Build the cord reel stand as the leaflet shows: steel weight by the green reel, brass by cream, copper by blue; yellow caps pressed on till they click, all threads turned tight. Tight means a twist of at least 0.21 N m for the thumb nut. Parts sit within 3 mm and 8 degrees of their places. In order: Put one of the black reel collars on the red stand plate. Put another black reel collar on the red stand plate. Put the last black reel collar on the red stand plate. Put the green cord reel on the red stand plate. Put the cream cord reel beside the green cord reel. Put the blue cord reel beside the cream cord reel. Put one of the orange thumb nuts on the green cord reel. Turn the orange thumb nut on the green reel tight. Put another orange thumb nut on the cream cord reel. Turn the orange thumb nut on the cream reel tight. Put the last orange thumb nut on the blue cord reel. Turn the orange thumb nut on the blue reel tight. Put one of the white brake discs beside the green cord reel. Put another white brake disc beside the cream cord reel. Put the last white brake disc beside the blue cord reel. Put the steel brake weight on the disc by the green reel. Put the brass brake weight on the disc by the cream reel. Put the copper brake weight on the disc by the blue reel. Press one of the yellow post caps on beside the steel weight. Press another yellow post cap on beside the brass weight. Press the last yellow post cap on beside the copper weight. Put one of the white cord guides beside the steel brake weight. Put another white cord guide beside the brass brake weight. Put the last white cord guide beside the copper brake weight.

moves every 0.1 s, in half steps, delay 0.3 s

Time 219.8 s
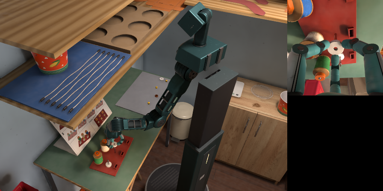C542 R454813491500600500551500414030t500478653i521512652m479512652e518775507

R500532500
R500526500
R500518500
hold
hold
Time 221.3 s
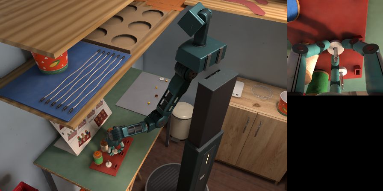C542 R454831491500600500551500414030t500478653i521512652m480512652e520776509

Rt500504498i496497498m504498498
R499500502t500499500i499500500m501500500
Ri501500500m499500500
Rt500498500i501501500m499501500
Rt500498500i502501500m498501500
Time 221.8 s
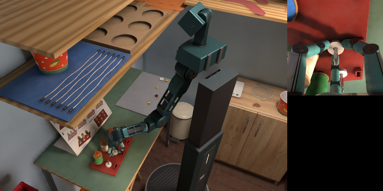C542 R454832491499600500551501414030t500478652i521512652m479512652e520776509

Rt500497500i502501500m498501500
Rt500496500i503502500m497501500
R500496500m499501500
R502472501t500493500i506503500m497502500
R502442504t500496500
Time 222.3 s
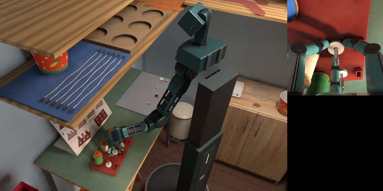C542 R454832491499600500551500414036t500475652i523514652m477513652e520776509

R503416512i502501500
R503404527i499499500
R505406548498502499500
R509418570501504498500
R511438587501506498500
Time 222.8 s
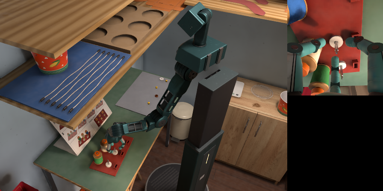C542 R454821492499600500551501414047t500469652i529517652m474515652e520776509

R513456598501508498500
R513474605501510498500
R514486611501512498500
R515492612500514500500
R517494611500516500500
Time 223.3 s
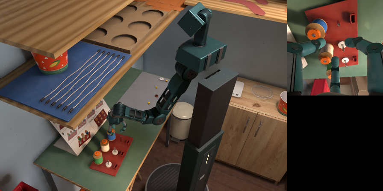C542 R457801511499600500547500412046t500469652i527516652m473515652e519777516

R518498609503518500500
R520498608503518500500
R524498606501520498500
R527498606500522500500
R529496607502522501500
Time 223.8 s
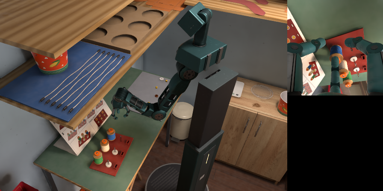C542 R461799541500600500535500406046t500469652i527516652m473515652e521779527

R532498607503522500500
R536498605503522500500
R538498604503522500500
R542496602500522500500
R544496600500524500500
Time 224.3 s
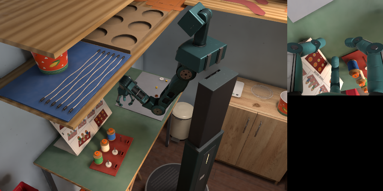C542 R468798569500600499516500401046t500469652i527516652m473515652e523780538

R546496600503524500500
R549498599503522500500
R553498597501522498500
R554496596501522498500
R557496595502522501500
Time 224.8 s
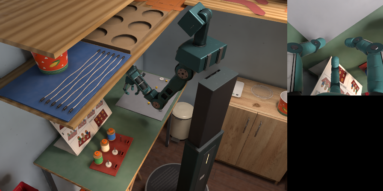C542 R480798597500600500495500400046t500469652i527516652m473515652e524778550

R558496594502522501500
R562496592503522500500
R562496592501520498500
R563496590501520498500
R564496588503520500500
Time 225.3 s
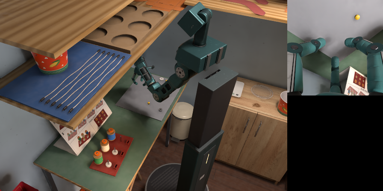C542 R495797623500600499474499403046t500469652i527516652m473515652e527774564

R566496590502520501500
R567496588502520501500
R567496588501520498500
R566496587501520498500
R566498587503518500500
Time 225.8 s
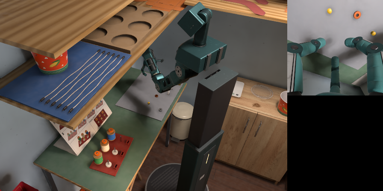C542 R512796647500600500457499410046t500469652i527516652m473515652e531767578

R562500582503516500500
R555502571502514501500
R542504558502512501500
R526508539503508500500
R514510522
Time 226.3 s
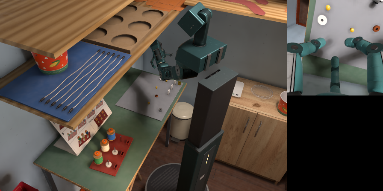C542 R530796670500600500442500419046t500469652i527516652m473515652e537754594

hold
hold
R498500499
hold
hold
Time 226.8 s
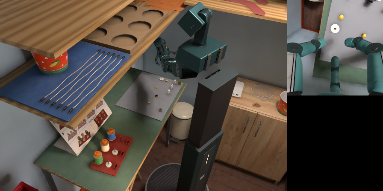C542 R537798679500600500437500422046t500469652i527516652m473515652e540745601

R500508500e499506502
R500522500e499518502
R500536500e499532502
R500546500e500540500
R500546500e500540500
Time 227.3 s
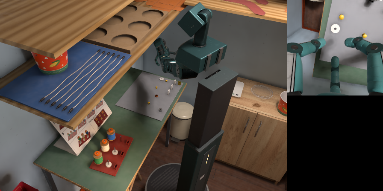C542 R537799679500600500437500422046t500469652i527516652m473515652e540746601

R500542500e500538500
R500536500e499536502
R500536500e499536502
R500534500e499536502
R500536500e500538500
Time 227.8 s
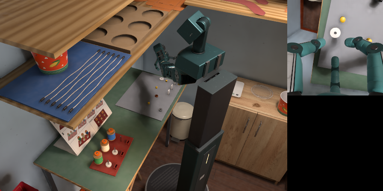C542 R537811679500600500437500422046t500469652i527516652m473515652e540756601

R500536500e500538500
R500538500e500538500
R500538500e499538502
R500536500e499538502
R500530500e499538502
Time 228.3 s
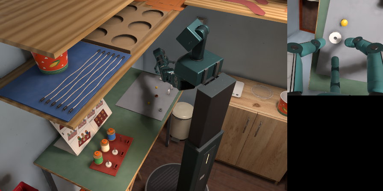C542 R537820679500600500437500422046t500469652i527516652m473515652e540766601

R500516500e499528502
Re499512502
hold
hold
hold
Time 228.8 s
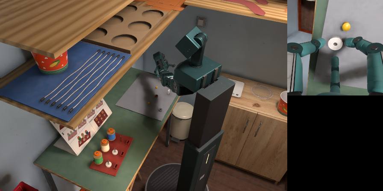C542 R537828680500600501437500422046t500469652i527516652m473515652e540775601

R498504499
R500514497
R500526497
R501528498
R500522500
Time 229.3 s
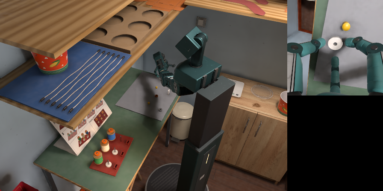C542 R537828679500600501437500422046t500469652i527516652m473515652e540775601

R500512500
hold
Ri500500501
Rm499501501
Rt500502500i499499501m501499501
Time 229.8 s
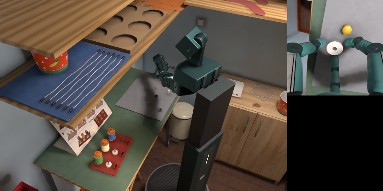C542 R537832679500600501437501422045t500469652i527516652m474515652e540776601

Rt500505500i497498500m504498500
Ri496498500
Rt500505500i496498500m505497500
Rt500505500i496498500m504498500
Rt500505500i496498500m504498500
Rt500505500i496498500m504498500
Rt500499500i496498500m501500500
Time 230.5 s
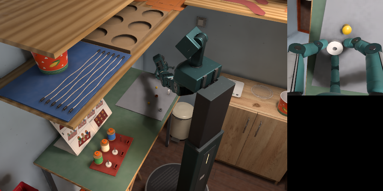C542 R537832679500600501437500422037t500475652i524514652m477513652e540776601

Rt500502499i498499499m502499499
Rt500505498i494497498m507496497
Rt500509496i491495496m511494495
Rt500508497
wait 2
R500502500
R500492500e500486500
R500474500e500470500
R500458500e500456500
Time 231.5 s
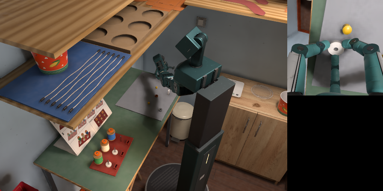C542 R537833679500600501437500422030t500479652i521512652m480512652e540776601

R500448497e500454500
R500442497e499452502
R500446500e499452502
R500452500e499452502
R500456500e499454502
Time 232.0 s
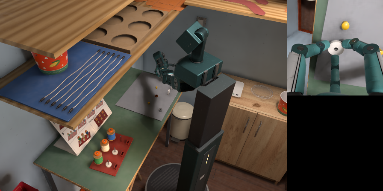C542 R537824679500600500437500422030t500479652i521512652m480512652e540768601

R500454500e499454502
R500454500e499454502
R500456500e499454502
R500464500e500454500
R500476500e500464500
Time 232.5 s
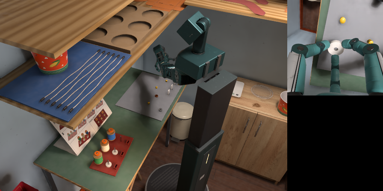C542 R537811679500600500437500422030t500479652i521512652m480512652e540756601

R500490500
hold
hold
hold
R500496497
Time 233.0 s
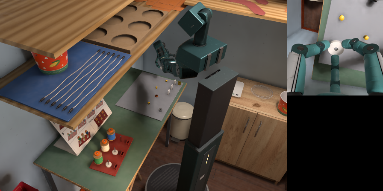C542 R537803679500600501437500422030t500479652i521512652m480512652e540746601

R493492483500498500500
R484488461500492500500
R469490433500486500500
R460496412500482500500
R454500400498480499500
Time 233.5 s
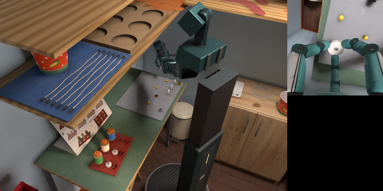C542 R536803678500600501437500422030t500479652i521512652m480512652e540748599

R453502397497478500500
R453506397497478500500
R455506398497478500500
R453506397498478499500
R453506397498478499500
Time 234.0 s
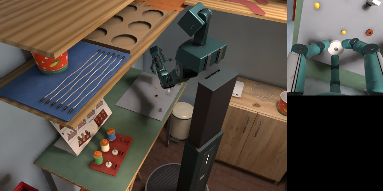C542 R526801655500600501451501413030t500479652i521512652m480512652e538767581

R452508396497478500500
R453508397499478502500
R453506397499478502500
R455506398497478500500
R453506397497478500500
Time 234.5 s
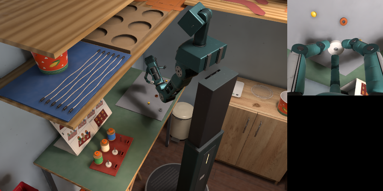C542 R514803628500600501469501405030t500479652i521512652m480512652e537778561

R452508399498478499500
R452508399498478499500
R453506397497478500500
R453506397499478502500
R453506397499480502500m509494496
